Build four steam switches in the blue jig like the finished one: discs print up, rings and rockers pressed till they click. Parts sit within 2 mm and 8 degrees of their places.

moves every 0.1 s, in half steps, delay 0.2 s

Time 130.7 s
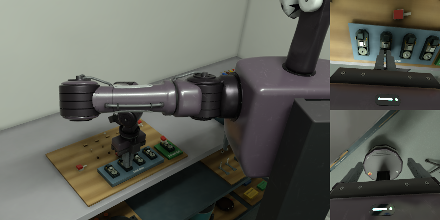C532 R597715534500600500599500515110e649686466 L490713495499600501576500565005e464611434

L501486498
L501478502500500500512
L495480518
L484492543
L466500573
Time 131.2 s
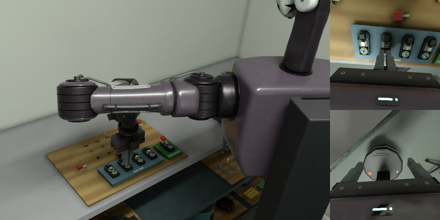C532 R596715534500600500599500515110e649687465 L488710497500600500576500565005e464611434

L451502594
L448504604e495510587
L452508603e502506589
L450508603e510506593
L451508601
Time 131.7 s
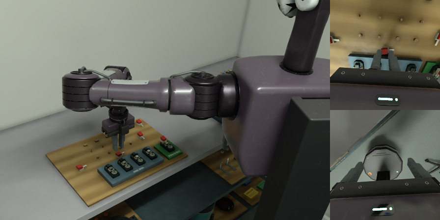C532 R596715534500600500599500515110e649686465 L476711522500600499576500565017e463614455

L453506598
L456510589
L466516567
L479520542
L489514520
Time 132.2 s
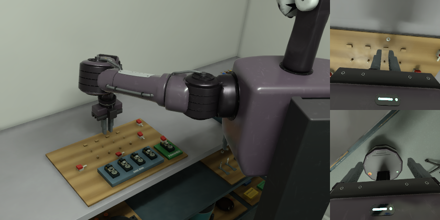C532 R596715534500600500599500515110e649686465 L463715547501600499576500565017e469618479

L496506507
hold
hold
hold
L501510498
L503518497
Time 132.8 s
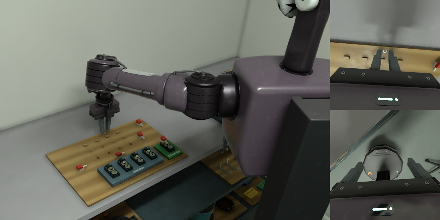C532 R596715534500600500599500515110e649686465 L461717550500600500576500565017e471619482

L503516497
L501508498
hold
L501502498500500500491
hold
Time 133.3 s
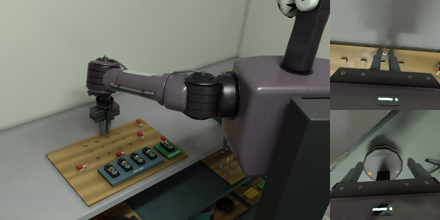C532 R596715534500600500599500515110e649686465 L462720550500600500576500565017e471620483

hold
hold
hold
hold
hold
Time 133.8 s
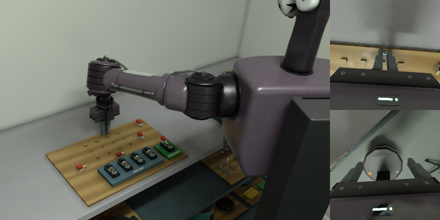C532 R596715534500600500599500515110e649686465 L462720550500600500576500565009e471620483

hold
L501482498
L504466493
L510464472
L517472445
L523478411
L530482386
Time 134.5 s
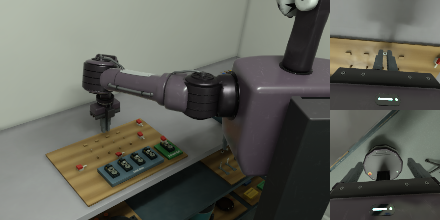C532 R596715534500600500599500515110e649686465 L463714544500600500576500565009e467617475

L534482377
L535484376
L536490378
L535496381
L533498383e513484398
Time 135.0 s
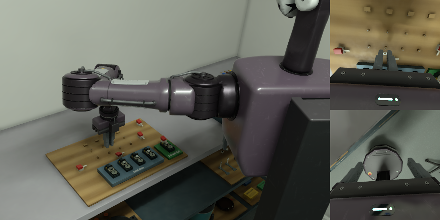C532 R596715534500600500599500515110e649686465 L472710512500600500576500565009e463613444

L530500393e521488404
Re499498502 L524500420e520492429
L516500449
L508500472
L506502486
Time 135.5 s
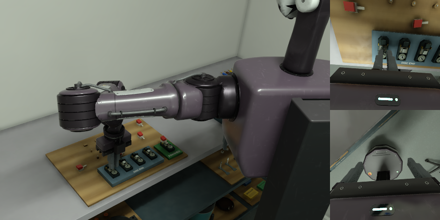C532 R596715534500600500599500515110e649686465 L478710487500600500576500565009e468610422

L503500495
hold
hold
hold
L503500497
L503504497
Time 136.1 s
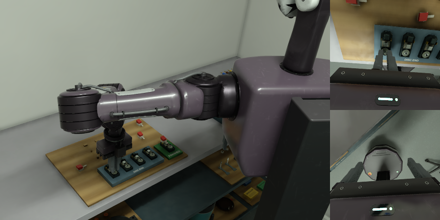C532 R596715534500600500599500515110e649686465 L479711486500600500576500565009e468609420

L503506497
L502504499
L502504499
hold
L502500499
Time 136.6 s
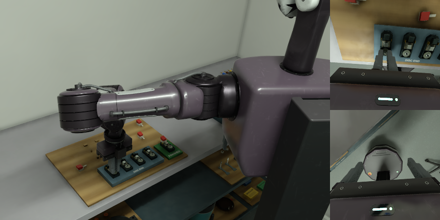C532 R596715534500600500599500515110e649686465 L479712485500600500576500565009e468609421

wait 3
L501500498
L501502498500500500504
hold
hold
L502494499
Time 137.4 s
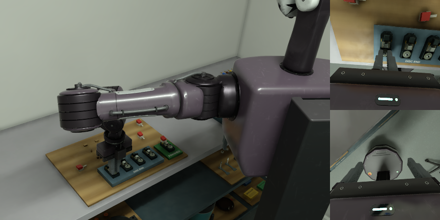C532 R596715534500600500599500515110e649686465 L479713486500600500576500565009e468609421

L502492499501500502495
hold
hold
hold
hold
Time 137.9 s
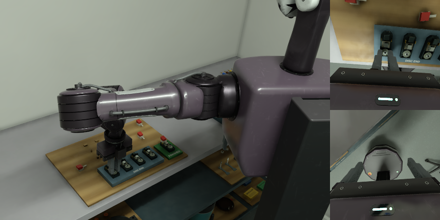C532 R596715534500600500599500515110e649686465 L479712485500600500576500565013e468609421

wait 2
L502500499
L502506499
L501512498
L503516497
L503522497
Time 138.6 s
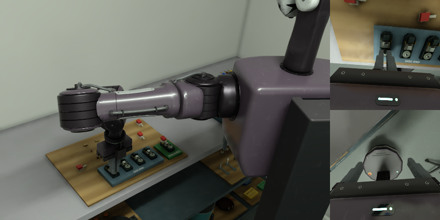C532 R596715534500600500599500515110e649686465 L479713486499600500576500565007e468609421

L503530497
hold
L501530496
hold
hold
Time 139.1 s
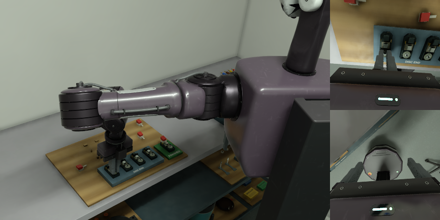C532 R597715534500600500599500515110e649686465 L479713486498600500576501565007e467609422

L503514495
L503498495
L503486497
L504476501500500500517
L513478521
L519490549
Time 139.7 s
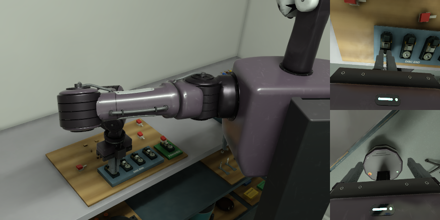C532 R596715534500600500599500515110e649687465 L479711486500600500576500565007e468609421

L528496584
L533498609
L538498618
L539498616
L539500614e509512625
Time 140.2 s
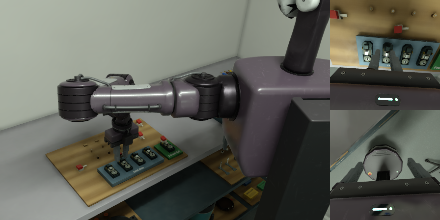C532 R596715534500600500599500515110e649686465 L485709506500600500576501565024e463614446

L539504614e521508625
L536508610e528504613
L535512600
L523508577
L516506547502500499500
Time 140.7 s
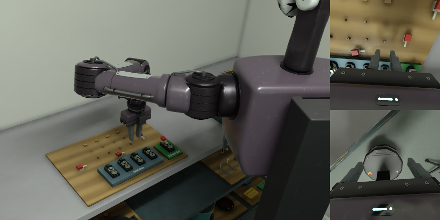C532 R596715534500600500599500515110e649687465 L494711538500600499576501565024e468616478

L509504522
L507500508
L503498503
hold
hold
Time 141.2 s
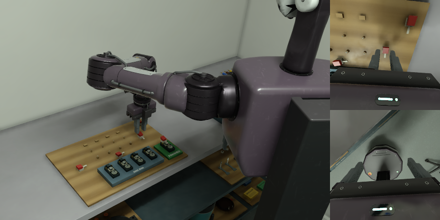C532 R596715534500600500599500515110e649687465 L498713548500600500576500565024e472617484

hold
L503506495
L503516495
L503520497
L504518499
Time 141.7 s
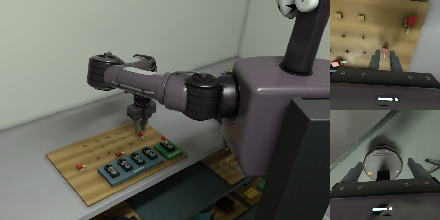C532 R596715534500600500599500515110e649687465 L498714548500600500576500565024e472618484

L502510499
L501504498
hold
hold
L502498499500500500485
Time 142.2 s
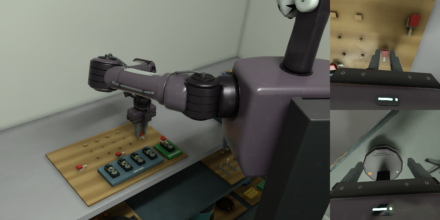C532 R596715534500600500599500515110e649687465 L498717548500600500576500565024e472619485

hold
hold
hold
hold
hold
hold
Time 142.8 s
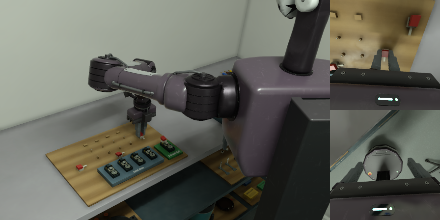C532 R596715534500600500599500515110e649687465 L498717548500600500576500565015e472619485

hold
L501492498
L503484495
L506470479
L511460459
L516458437
L519466419
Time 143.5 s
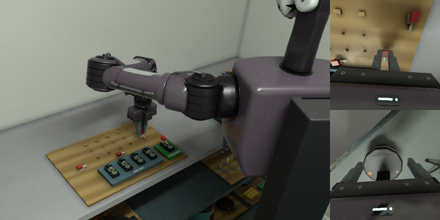C532 R596715534500600500599500515110e649687465 L499712544500600500576500565015e470617481

L522480414
L520494421
L515502441
L512504463
L506502479
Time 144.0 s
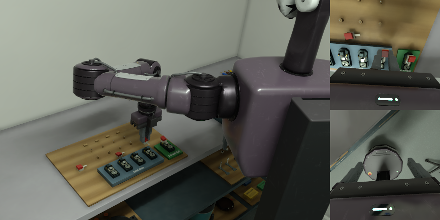C532 R596715534500600500599500515110e649687465 L503708523500600500576500565015e465616466

L503500491
L503500495
hold
hold
hold
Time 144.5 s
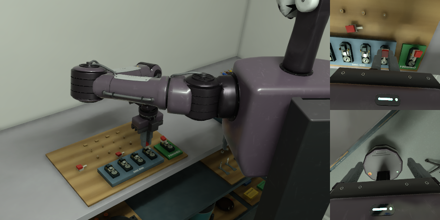C532 R596715534500600500599500515110e649687465 L504708521500600500576500565015e464616464

L502500499
L502502499
L502504499
L502506499
L502506499
L501506498
L501506498
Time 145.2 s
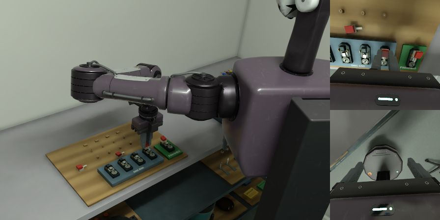C532 R596715534500600500599500515110e649687465 L504710521500600500576500565015e464617465

L501506498
hold
hold
hold
L501512498
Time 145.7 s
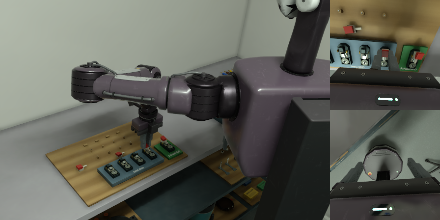C532 R596715534500600500599500515110e649687465 L504711521500600500576500565015e464617465

L501520498
L501528498
L501534498e504504511
L501534496
hold
hold
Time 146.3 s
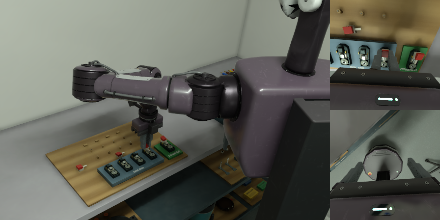C532 R596715534500600500599500515110e649686466 L504711521499600501576500565015e465616466

hold
L501516498
L501502498498500499510
L501500498499500498508
hold
hold
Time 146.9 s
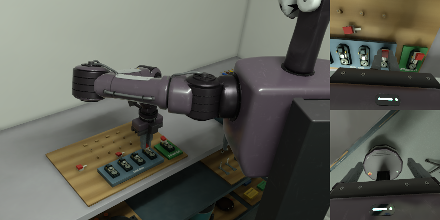C532 R596715534500600500599500515110e649687466 L504711521500600499576500565015e464616465

hold
hold
hold
hold
hold
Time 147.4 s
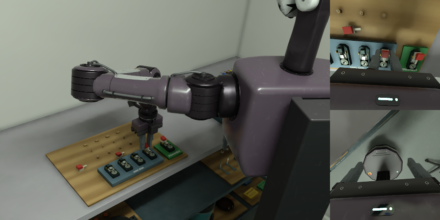C532 R596715534500600500599500515110e649686465 L504711521500600500576500565023e464616465

hold
L504474499
L501456498501496502497
L493468496501480502500
L481490493500458500500
L468500491500434500500
L459504488500416500500
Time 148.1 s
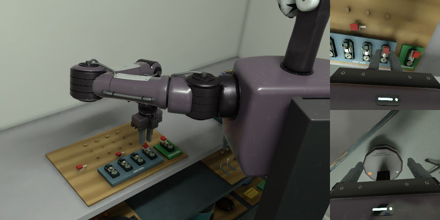C532 R596715534500600500599500515110e649686465 L501705520500600500559500580020e464615462

L456504486500408500500
L457504488500406500500
L456508486500406500500
L457512488500408500500
L457514488500410500500
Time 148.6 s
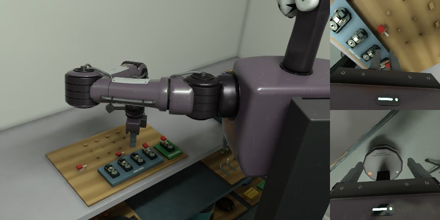C532 R596715534500600500599500515110e649686465 L490707517500600500485500599020e463615453

L461514489501418502500
L472516490501438502500
L481514493500460500500
L493510496500478500500
L498504499500490500500
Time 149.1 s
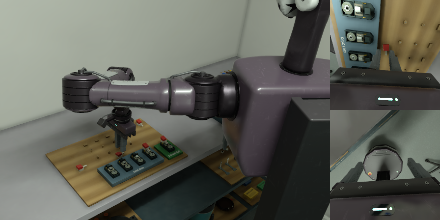C532 R596715534500600500599500515110e649686465 L480712515500600500427500569020e463615449

hold
hold
hold
L503508497
L504516499
L504518499
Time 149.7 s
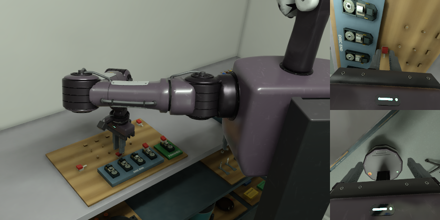C532 R596715534500600500599500515110e649686465 L480713515500600500424500565020e463615449

L502516499
L501512498
hold
hold
L502498499502498501489
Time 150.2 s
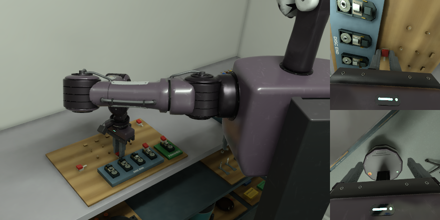C532 R596715534500600500599500515110e649686465 L480717515500600499425500566020e463616451

hold
L501498498500500500500
hold
hold
hold
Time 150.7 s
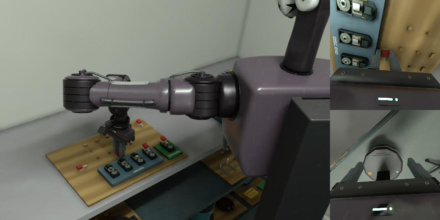C532 R596715534500600500599500515110e649686465 L480717515500600500424500565015e463616450

L504498499
hold
hold
hold
L501472498
L501446498500504500500
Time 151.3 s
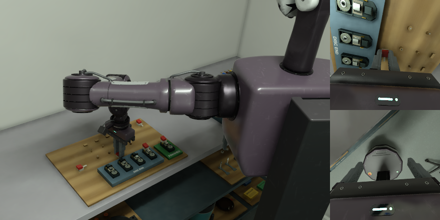C532 R596715534500600500599500515110e649686465 L480717515500600500424500565015e463616450

L508448498500520500500
L513466496500540500500
L521482494500566500500
L525492494500584500500
L527498494500592500500
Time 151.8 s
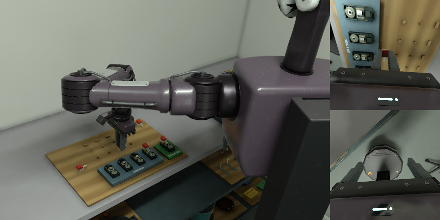C532 R596715534500600500599500515110e649686465 L482707514500600501447500585015e463614447

L529500493500594500500e499498511
L529500491501594502500e499496511
L527498492501594502500
L527498492500590500500
L525498492500582500500
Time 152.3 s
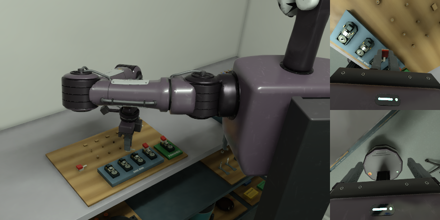C532 R596715534500600500599500515110e649686465 L489707513500600500532500595015e463614449

L519502494500562500500
L513502496500540500500
L508502498500522500500
L504500499500510500500
L503500497500504500500
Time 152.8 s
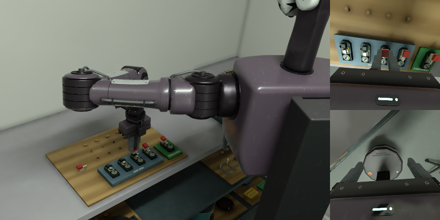C532 R596715534500600500599500515110e649686465 L494708512500600500575500566015e463614450

hold
L501498498
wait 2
L502500499
L501504502
L500506500
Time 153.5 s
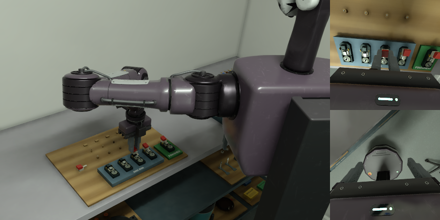C532 R596715534500600500599500515110e649686465 L494708512500600500576500565015e463614450

L502504499
L504504499
L503506497
L501508498
L500506500
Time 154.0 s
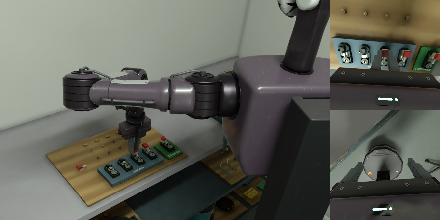C532 R596715534500600500599500515110e649686465 L494710512500600500576500565015e463615451

hold
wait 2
L502512499
L502520499
L501528498
L501534498
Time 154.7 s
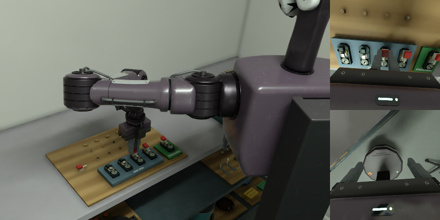C532 R596715534500600500599500515110e649686465 L494710512500600500576500565015e463615451

hold
hold
hold
hold
hold
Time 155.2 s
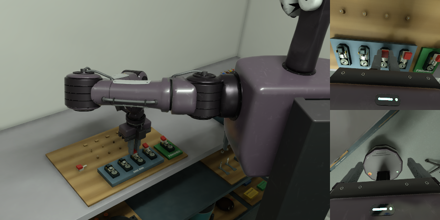C532 R596715534500600500599500515110e649686465 L494711512499600501576500565015e463615451

L501514498
L501502498499500498510
L501500498499500498508
hold
L504500499
hold
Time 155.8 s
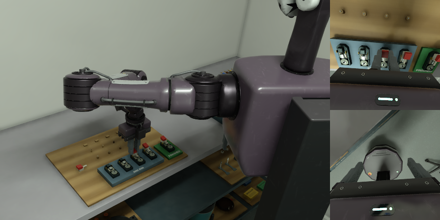C532 R596715534500600500599500515110e649686465 L493711512500600500576500565015e463615451

hold
L501498498
hold
hold
hold
